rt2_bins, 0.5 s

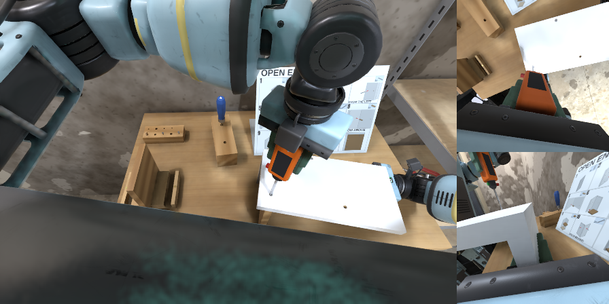R 441 -280 104, 4 100 3, 100 -4 0, 18. L 319 -58 322, 1 2 -100, -48 -88 -2, 42. Base. Head 9 53. Camera 95 11 626, 59 9 -80, 15 -99 0

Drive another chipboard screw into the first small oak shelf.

0 128 128 128 128 128 128 254 128 128 126 128 128 128 181 128 128 128 128 128
